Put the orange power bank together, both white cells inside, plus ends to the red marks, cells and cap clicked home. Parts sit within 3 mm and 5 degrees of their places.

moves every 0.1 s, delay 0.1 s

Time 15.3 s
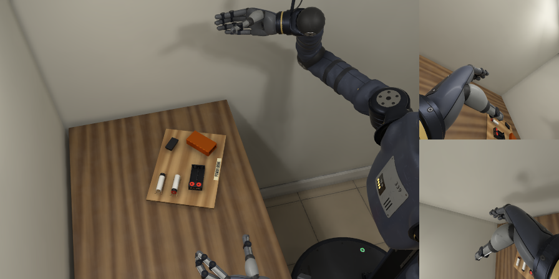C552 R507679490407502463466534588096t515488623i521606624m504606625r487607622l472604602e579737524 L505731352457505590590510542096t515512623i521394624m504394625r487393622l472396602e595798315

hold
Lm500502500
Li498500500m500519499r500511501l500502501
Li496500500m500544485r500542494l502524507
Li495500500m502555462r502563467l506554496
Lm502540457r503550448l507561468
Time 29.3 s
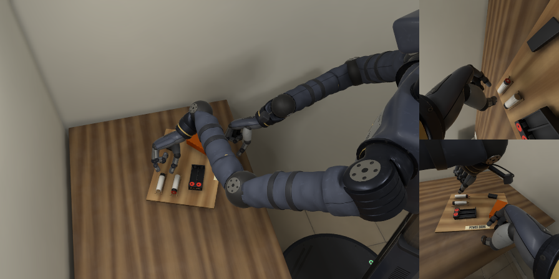C552 R514782460473583452413500550016t515525624i516568625m506544574r490540566l478539559e617746516 L459782442492579439599499486016t515475624i515432625m506456574r490460566l478461559e519736394

Le514514505
Le515513506
Le512509505
hold
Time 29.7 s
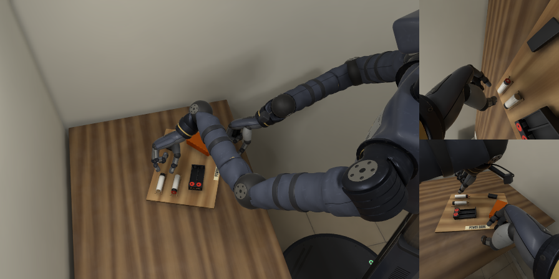C552 R514781461473583452413500550016t515525624i516568625m506544574r490540566l478539559e617746516 L459782442492579439599499486016t515475624i515432625m506456574r490460566l478461559e525742396

hold
hold
L499504499
R500500500 L497508499
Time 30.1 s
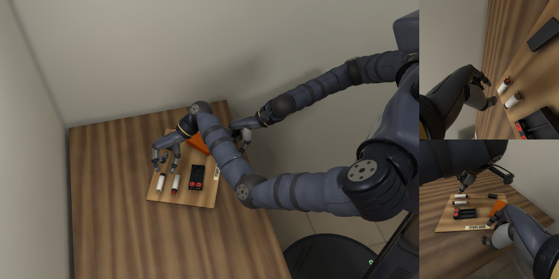C552 R514782460473583452413500550016t515525624i516568625m506544574r490540566l478539559e617746516 L459783442492579439599500486016t515475624i515432625m506456574r490460566l478461559e525742397

L495513498
L493516498
L493518497500501501500
L494516497
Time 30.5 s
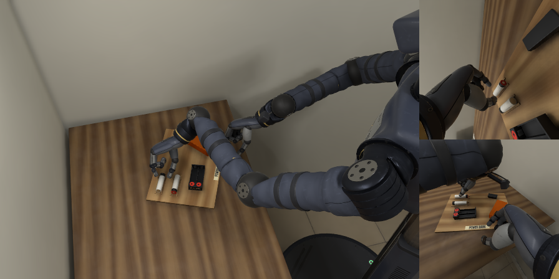C552 R514782461473583452413500550016t515525624i516568625m506544574r490540566l478539559e617746516 L456789441491579439599500486016t515475624i515432625m506456574r490460566l478461559e526742398

L496513496
L498510497t500494500i500503500
L499508497i500504500
L500505498t500494500i500504500
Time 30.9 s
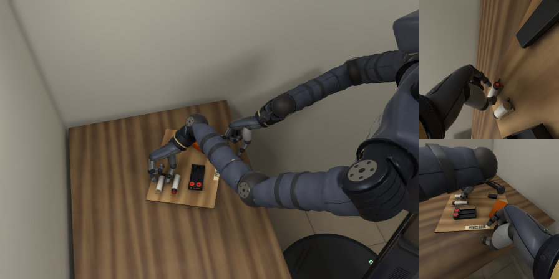C552 R514782460473583452413500550016t515525624i516568625m506544574r490540566l478539559e617746516 L455794440491579439599500486011t515471625i515434625m506456574r490460566l478461559e526742398

Lt500495500i500504500
Lt500495500i500504500
L500500500t500501500i500504500
Lt500499499i500501500
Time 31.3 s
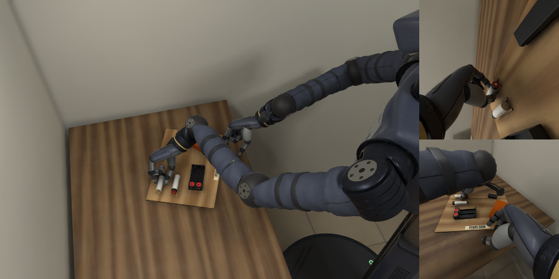C552 R514782460473583452413500550016t515525624i516568625m506544574r490540566l478539559e617746516 L455795439491579439599500486006t515468625i515438626m506456574r490460566l478461559e527742398

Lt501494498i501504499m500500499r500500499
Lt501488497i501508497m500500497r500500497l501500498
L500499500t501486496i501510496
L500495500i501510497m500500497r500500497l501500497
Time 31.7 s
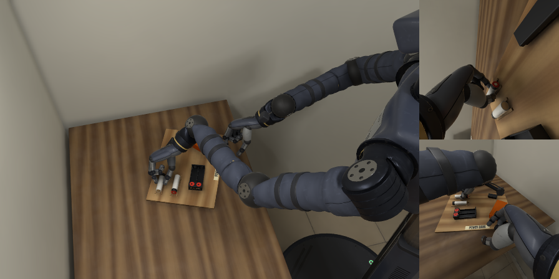C552 R514782460473583452413500550016t515525624i516568625m506544574r490540566l478539559e617746516 L455795439491579439599500486004t515466624i515439625m506456572r490460564l479461558e527742398

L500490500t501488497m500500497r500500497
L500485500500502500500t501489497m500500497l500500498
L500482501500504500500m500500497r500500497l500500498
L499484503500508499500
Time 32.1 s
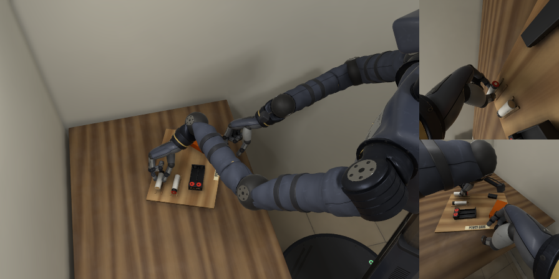C552 R514782461473583452413500550016t515525624i516568625m506544574r490540566l478539559e617746516 L455789440489579439598500482000t515459623i516445623m506456568r490460561l479461555e525743395

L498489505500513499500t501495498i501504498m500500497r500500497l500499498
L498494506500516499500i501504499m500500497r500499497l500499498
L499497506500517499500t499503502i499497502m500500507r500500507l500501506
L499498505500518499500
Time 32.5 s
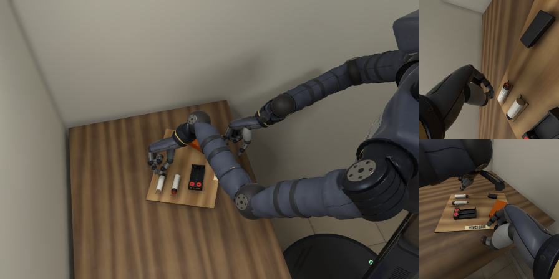C552 R514782461473583452413500550016t515525624i516568625m506544574r490540566l478539559e617746516 L454786442477579443592499461000t516458622i517446624m506456567r491460560l479460554e524745388

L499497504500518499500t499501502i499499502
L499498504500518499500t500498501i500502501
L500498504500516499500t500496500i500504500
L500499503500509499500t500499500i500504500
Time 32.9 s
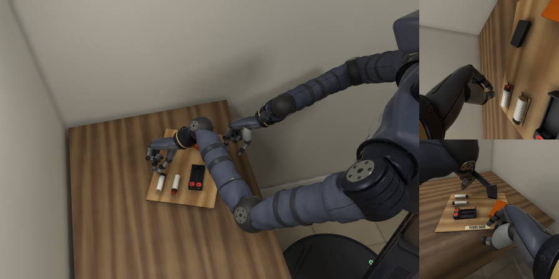C552 R514782460473583452413500550016t515525624i516568625m506544574r490540566l478539559e617746516 L453784444464579451578497438000t515459624i516445626m506456574r491460566l479461560e523746380

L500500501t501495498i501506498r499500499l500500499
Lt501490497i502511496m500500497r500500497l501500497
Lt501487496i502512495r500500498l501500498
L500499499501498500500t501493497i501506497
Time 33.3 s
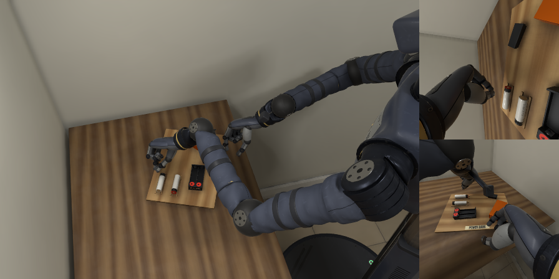C552 R514782461473583452413500550016t515525624i516568625m506544574r490540566l478539559e617746516 L453784445463579452577497436000t515458624i516448625m506456572r490460564l479461558e523746380

L501499499501495500500t501507500i500494500m500500501r500500501l500500501
L502498499502491499500t500517500i499485500m500500503r500500502
L501497499504488499500t500517501i499485501l500500501
L501497497505485499500l500500501
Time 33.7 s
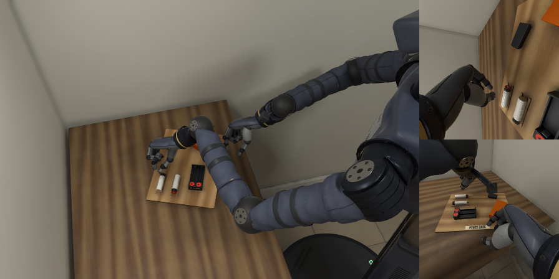C552 R514782461473583452413500550016t515525624i516568625m506544574r490540566l478539559e617746516 L454784444470581451584499446010t515471624i516435625m506456574r490460566l479461559e524746382

L502497497505484499500i499496500
L502498497504484499500
L501498497504484499500
L501499497504485499500
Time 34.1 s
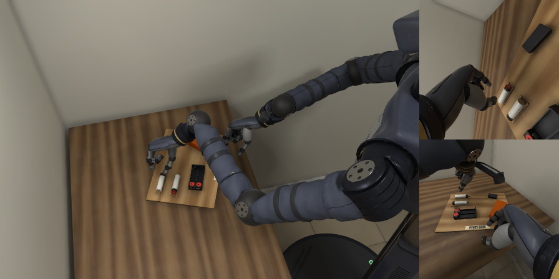C552 R514782460473583452413500550016t515525624i516568625m506544574r490540566l478539559e617746516 L455783443483585451595500468016t515475625i515432626m506456574r490460566l479461560e525745388

L502500497504486499500
L501500498503489499500
L501499499502493499500
L500499499501496500500
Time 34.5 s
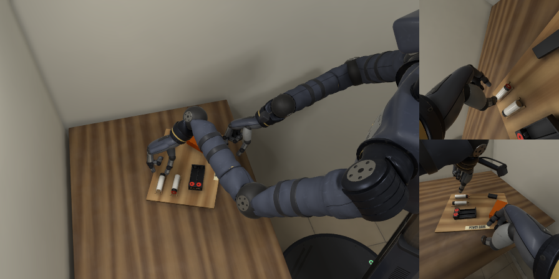C552 R514782460473583452413500550016t515525624i516568625m506544574r490540566l478539559e617746516 L456783442493588453599500484016t515475625i515431626m506456574r490460566l479461560e525744392

L500500499
L500500500500500500500
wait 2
L500504499
L500509497
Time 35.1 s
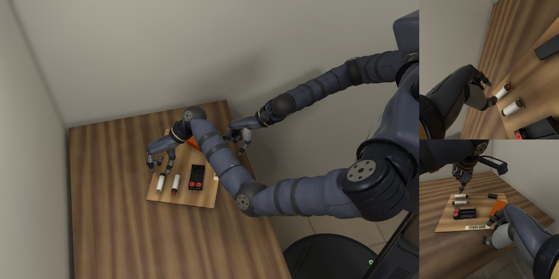C552 R514782461473583452413500550016t515525624i516568625m506544574r490540566l478539559e617746516 L456784442493588453599500486016t515475625i515431626m506456574r490460566l479461560e525744392

L500515496
L499519496
L500519496
L500516496t500494500i500503500
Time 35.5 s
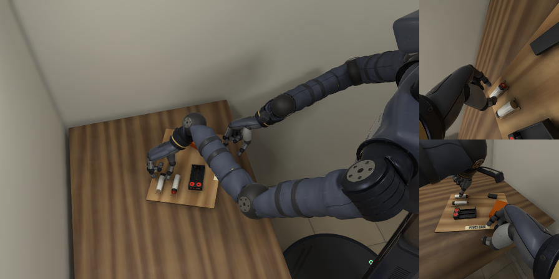C552 R514782460473583452413500550016t515525624i516568625m506544574r490540566l478539559e617746516 L455791440493588453599500486016t515475625i515431626m506456574r490460566l479461560e527746391

L500511497t500492500i500505500
L500506498
L500503499t500494500i500505500
Lt500495500i501505500
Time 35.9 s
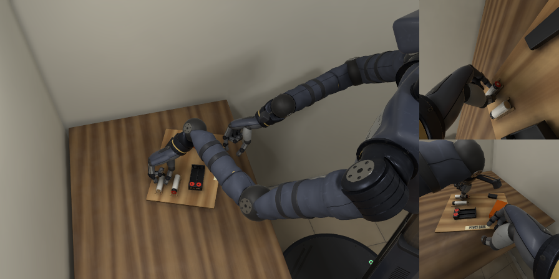C552 R514782460473583452413500550016t515525624i516568625m506544574r490540566l478539559e617746516 L456795439493588453599500486006t515468625i515436626m506456574r490460566l479461560e527747391

Lt500500499i501505500
Lt500496499i500504499
Lt501491497i501508497m500500498r500500498l500499498
Lt501486496i502512496m500500497r500500497l501500497
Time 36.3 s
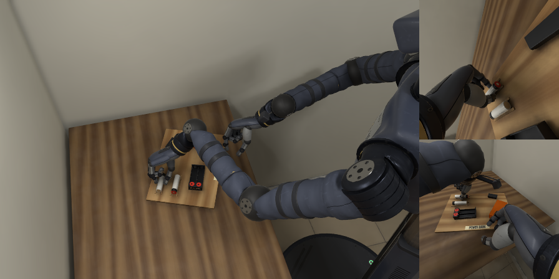C552 R514782461473583452413500550016t515525624i516568625m506544574r490540566l478539559e617746516 L455795439493588453599500486005t515467625i515438626m506456574r490460566l479461559e527747390

Lm500500497l501500497
L500496500m500500497r500500497l501499497
L500491500m500500497r500500497l501500497
L500484500501502500500m500500497l500500498
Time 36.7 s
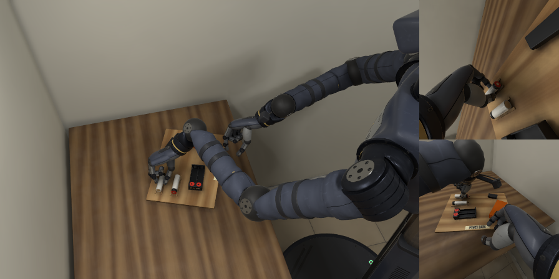C552 R514782461473583452413500550016t515525624i516568625m506544574r490540566l478539559e617746516 L455793439493588453599500486004t515466624i516438626m507456570r491460561l479460555e527747390

L501481500501504500500t501492498i501508498m500500497r500500497l500500498
L504484500500508499500t501495498i500505498m500500497
L506489501499513499500m500500497r499499499l500499499e496503483
L506494500499516499500m500500499r499498500
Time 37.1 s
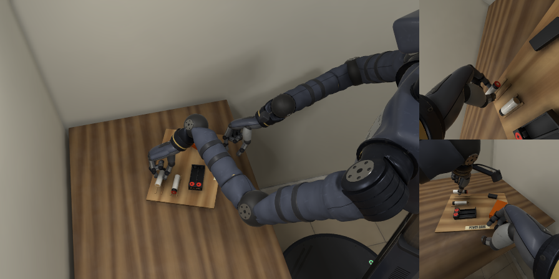C552 R514782461473583452413500550016t515525624i516568625m506544574r490540566l478539559e617746516 L457786440488588455596499473005t515467624i515438625m507456566r490460559l479460553e526748385

L506496500500517499500
L506497501500518499500
L507497500500518499500m500500501l500500501
L507497500500518498500t500494499
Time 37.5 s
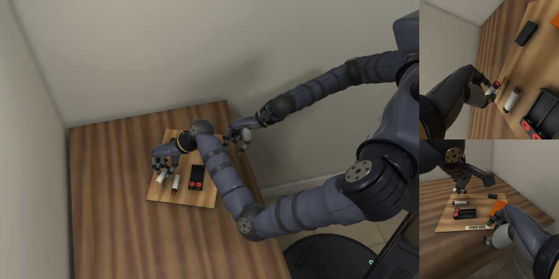C552 R514782460473583452413500550016t515525624i516568625m506544574r490540566l478539559e617746516 L459785440477588459586498448005t515467624i515438625m507456566r490458559l479460553e526750375

L506498500500518498500i501506499
L506498500500518499500
L506498500500518499500
L506498500500517499500
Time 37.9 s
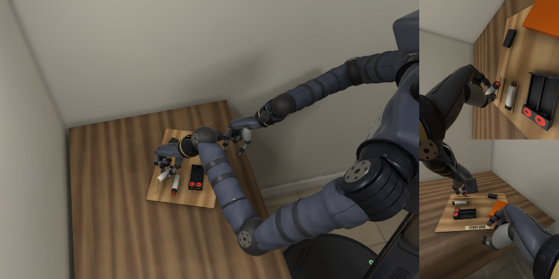C552 R514782461473583452413500550016t515525624i516568625m506544574r490540566l478539559e617746516 L461784440469589466568496427005t515466624i515438626m507456566r490458559l478460554e525750366

L506498500500517498500
L506499500500518498500
L506499500501518499500t501493498i501507498
L506499499501518499500t501494498i501506498l501500499
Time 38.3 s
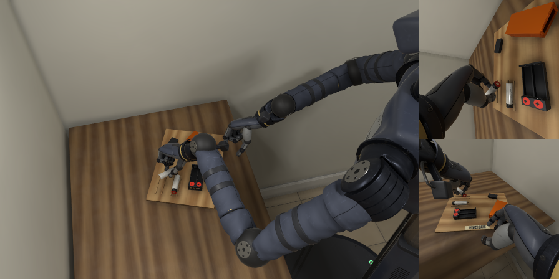C552 R514782461473583452413500550016t515525624i516568625m506544574r490540566l478539559e617746516 L464783441462589476546495411005t515466624i516438626m507456566r490458559l478460554e524749358

L506498500500518499500l501500500
L506498500500518498500i501507498
L505498500500518498500t500494499i500506499
L505499500500518499500t500493498i500507498
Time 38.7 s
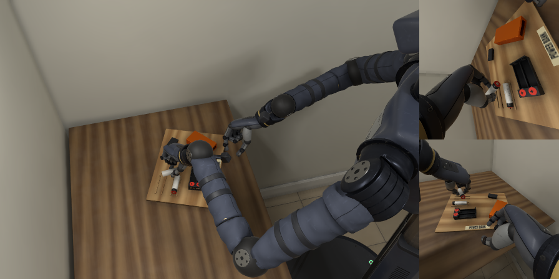C552 R514782461473583452413500550016t515525624i516568625m506544574r490540566l478539559e617746516 L466783441459590486519494402005t516466624i516438625m507456567r490458559l479460554e521745352

L506499499500518499500t501492498i501508498m500500499r500500499l500500499
L506499499500518498500t500493498i501507498
L505499500500518498500t500492498i501508498
L505500500500518499500t501491497i502509497m500500499r500499499l500499499
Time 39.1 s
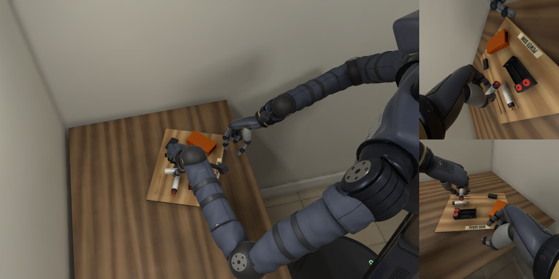C552 R514782460473583452413500550016t515525624i516568625m506544574r490540566l478539559e617746516 L469782442458591498492494401004t515466624i515438626m507456566r490458558l478460553e519741348

L505501500500518499500t501492498i501508498
L504500500501518498500t501493498i501507498m500500499r500499499
L505500499500518498500t500494499i500506499
L505500499499518499500t501493498i501507498l501500501
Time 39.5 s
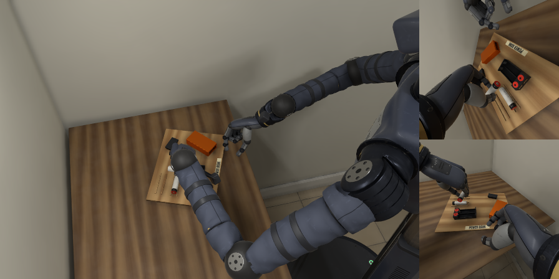C552 R514782460473583452413500550016t515525624i516568625m506544574r490540566l478539559e617746516 L471783442461592509465495407005t515466624i515438626m507456565r490457558l478459552e517738347

L505500500500518499500t501494499i501506499m500500501r500501501l501501501
L505501501500518499500i501506498
L505500501500518499500m500500502
L505500500500518499500t500494498r500500501l500500501
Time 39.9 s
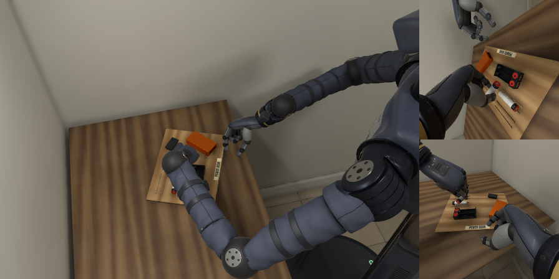C552 R514782460473583452413500550016t515525624i516568625m506544574r490540566l478539559e617746516 L473783443466592520440495420005t516467625i515438626m507456566r490458559l479459553e515737350

L505501500500518498500
L505501500500518498500
L505501500500518499500
L504501500499518499500
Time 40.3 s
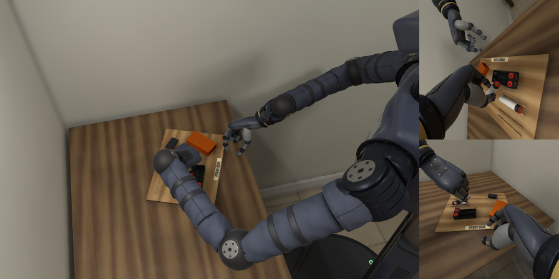C552 R514782460473583452413500550016t515525624i516568625m506544574r490540566l478539559e617746516 L476784443475593528421497439005t516466624i515438625m507456567r490458559l478459554e513736355

L504501501499518499500
L504502501500518499500
L505502501500518499500
L504502500499518499500
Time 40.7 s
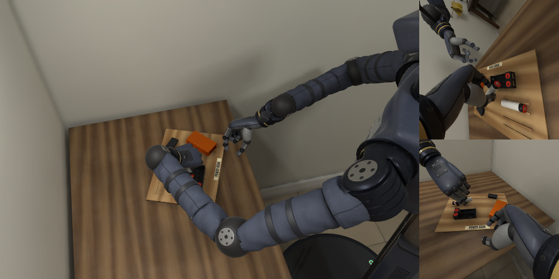C552 R514782461473583452413500550016t515525624i516568625m506544574r490540566l478539559e617746516 L478784443485593534407498464005t515466624i515438625m507456567r490458559l478459554e511734362

L504502501499517499500
L504502501500517499500
L505502501500518499500
L505502501499517499500
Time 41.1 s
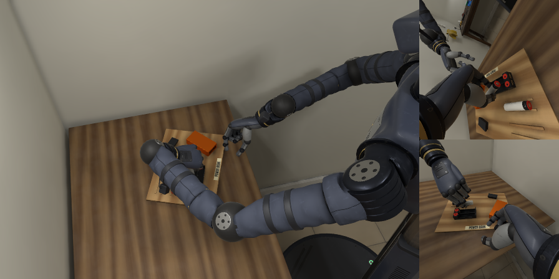C552 R514782460473583452413500550016t515525624i516568625m506544574r490540566l478539559e617746516 L480785444496593536400499490005t515466624i515438625m507456567r490458559l478459554e510731371

L504502501499516499500
L502502500500512499500
L502501500500508500500
hold
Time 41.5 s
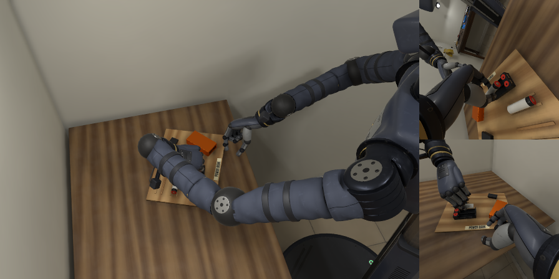C552 R514782461473583452413500550016t515525624i516568625m506544574r490540566l478539559e617746516 L482786444504593536400500509005t515466624i515438625m507456567r490458559l478459554e509729378

L500499500499501500500
hold
hold
L500504501501501500500
